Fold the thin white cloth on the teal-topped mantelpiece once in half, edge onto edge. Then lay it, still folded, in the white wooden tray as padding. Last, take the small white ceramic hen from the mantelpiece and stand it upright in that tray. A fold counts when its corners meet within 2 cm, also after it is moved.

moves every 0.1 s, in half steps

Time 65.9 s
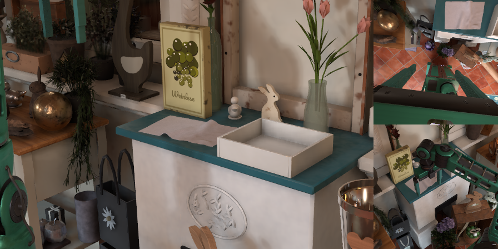C520 R417581654500600500574500433128e388532555

R498500499500500500496
R508504499
R527512502500500500489
R552524506500498500500
R571534511500496500480
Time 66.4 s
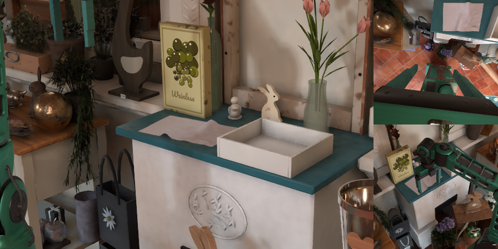C520 R424584655499600500575500434108e389533556

R586542511
R594544512500498497492
R596544512500496497500
R597546515501496498491
R599548514501498498500
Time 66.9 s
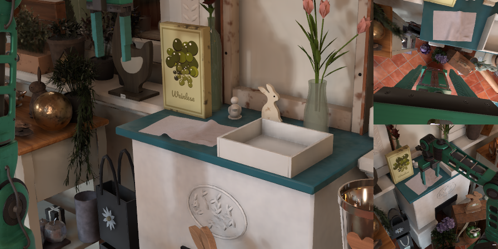C520 R449597659499600500577500436091e396534566

R601546513501498498492
R597546515501496498500
R599546514501496498492
R595546513501496498500
R595546513501496498491
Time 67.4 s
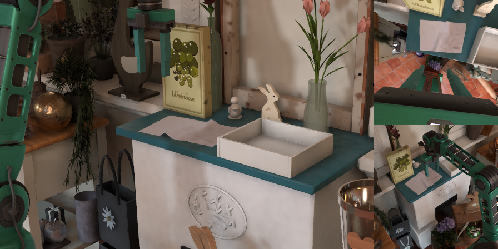C520 R475609662500600500579500439066e409538578

R598546513
R599548514501496498490
R599546514
R597548515501496498491
R592548514500496500500
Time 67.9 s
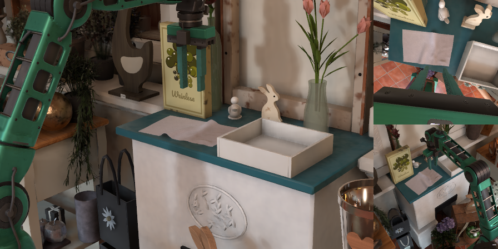C520 R499621666500600500581500441047e426547589

R589550511500496500495
R582556510
R573562508501498498496
R556558507
R542552506500498497500
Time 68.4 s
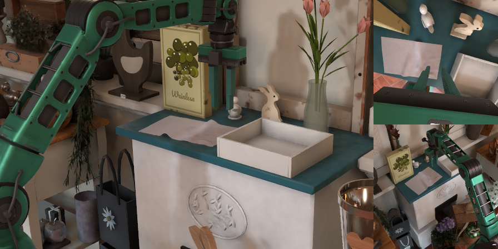C520 R521637669499600500582501443038e442559598

R524532502
R510514500501498498500
hold
hold
hold
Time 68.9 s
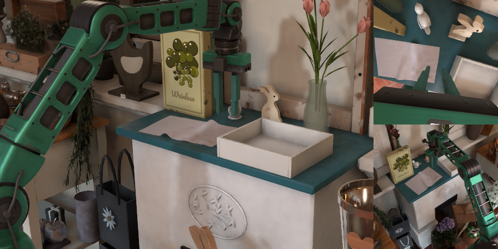C520 R523641670500600500583500444038e444561600

hold
R497496497
R495494496
hold
R495496496
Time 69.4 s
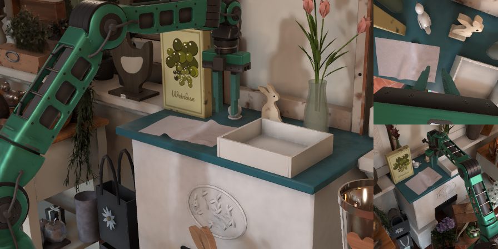C520 R523640670500600500583500444038e444561599

hold
hold
R494518495
R492536491
R490554490
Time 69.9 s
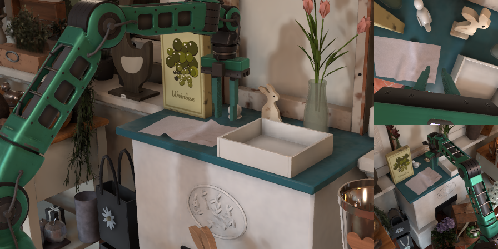C520 R522644669500600500583500444038e443560599

R490556490
R492552494
R495538496
R497520497
hold
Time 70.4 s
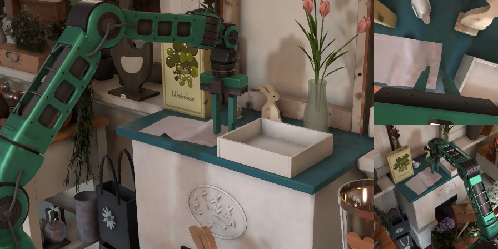C520 R521656668500600500583500444038e443560600

R497498497
hold
hold
R498502499
R498508499
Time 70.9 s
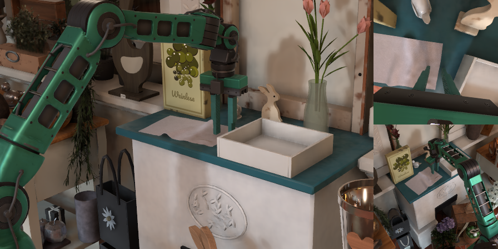C520 R521656668500600500583500444038e443560600

R498510499
R500508497
R498510496
R498512496
R498498499
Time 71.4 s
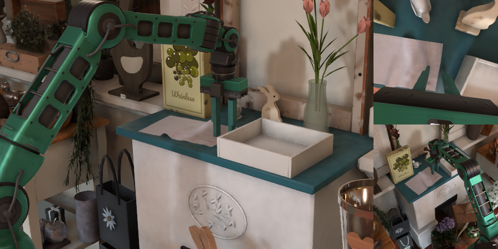C520 R521658668500600501583500444038e443560600

hold
hold
R498500496
hold
hold
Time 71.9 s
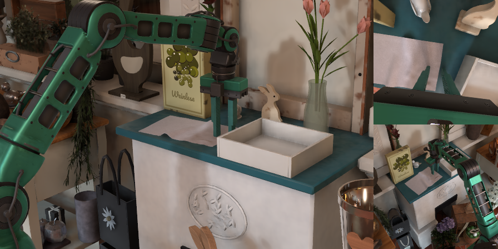C520 R521658668500600500583500444038e443561600

hold
R497500497500500500494
R494500501
R493502502500500500488
R492502504
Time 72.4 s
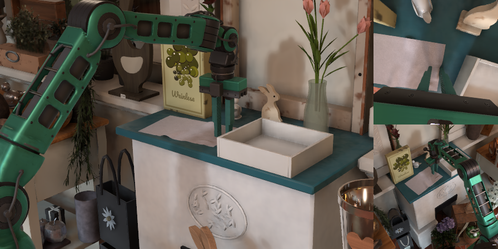C520 R520658668500600500583501444026e443560600

R492502501498500499495
R490502502
R493502502500500500494
R493504502
R492504501500500500495
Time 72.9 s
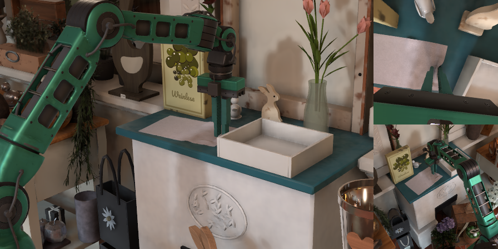C520 R518658669500600500583500444009e442560601

R490504502
R493502502500500500495
R492504501
R493504499
R494504501
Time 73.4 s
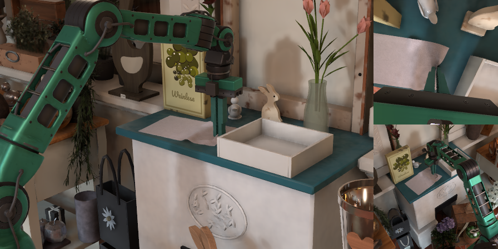C520 R517658670500600500583500444006e441560601

hold
hold
hold
R496492499
R490482502
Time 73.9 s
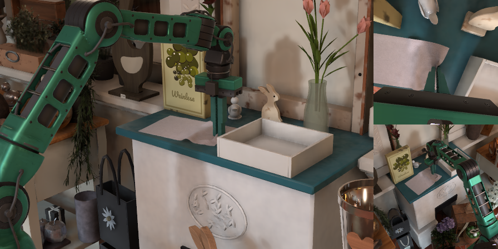C520 R517657670500600500583500444005e441560601

R481460508
R470444517
R457432527
R447430534
R436432538
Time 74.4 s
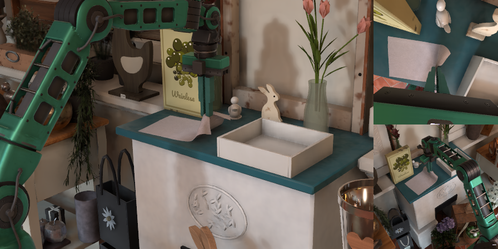C520 R507642677500600500583500444005e436556600

R430444541
R425462547
R423482550
R420510551
R424532546
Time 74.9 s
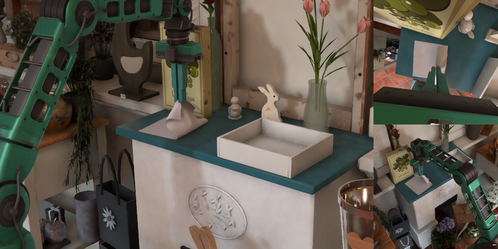C520 R488638690500600500583500444005e427554604

R437546539
R445548532
R454552527
R457552524
R465548521
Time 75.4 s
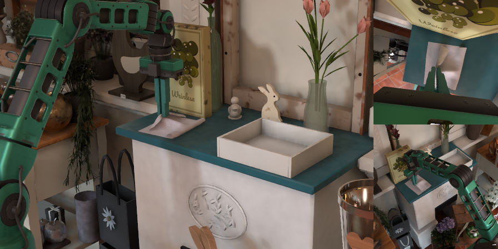C520 R476650697500600500583500444005e423555609

R470540517501498498514
R482524509
R492506501500500500500
hold
hold
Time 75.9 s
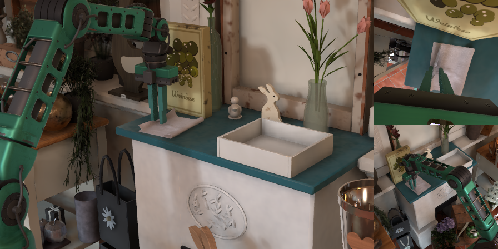C520 R473656700500600500583500444019e422557611

hold
hold
hold
hold
R489498504500500500514
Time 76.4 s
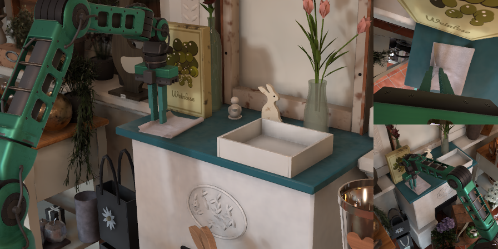C520 R473656700500600500583500444019e422557611

R480498512500500500524
R475496515
R477492512
R484472507
R494452501500500500494
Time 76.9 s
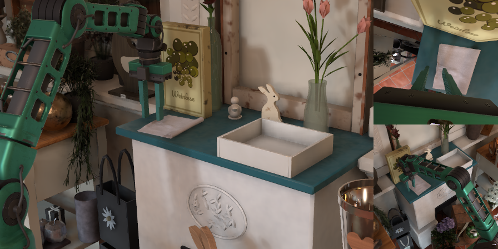C520 R468654703500600500583500444043e420557612

R524450481
R552468462500500500489
R570484449
R576496446500500500482
R578504445
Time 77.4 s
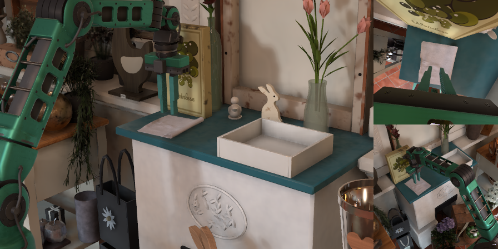C520 R481647695500600500583500444025e424555607

R573508449
R554522459
R540534470
R517544486
R505540494
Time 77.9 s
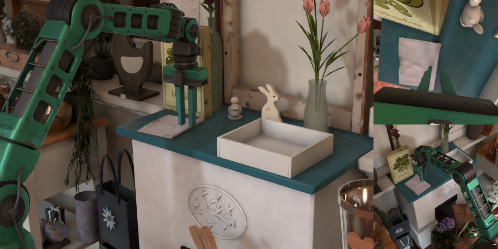C520 R494654686500600500583500444025e430556605

R498526499
hold
hold
hold
hold
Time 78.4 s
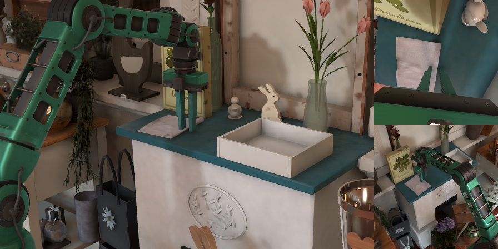C520 R494658686500600500583500444025e430557606

hold
R497500497
R497502497500500500493
R496502499
R494502501500500500488
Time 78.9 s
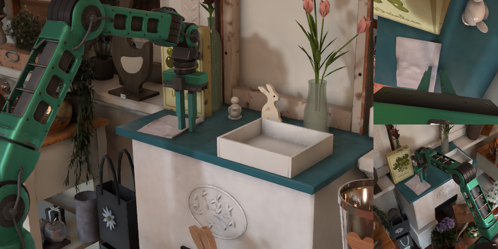C520 R494658686500600500583500444025e430557606

R493502502
R494502501500500500496
R492504501
R492504501500500500495
R490504502500500500495
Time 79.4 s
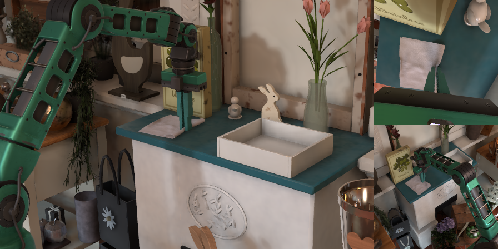C520 R493658686500600500583500444006e430557606

R490504502
hold
hold
hold
hold
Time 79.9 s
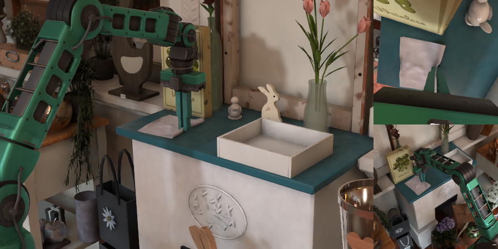C520 R492658687500600500583500444006e429557606

hold
R501494496500502500500
R505488491500504500500
R517484476500508500500
R533480460500510500500
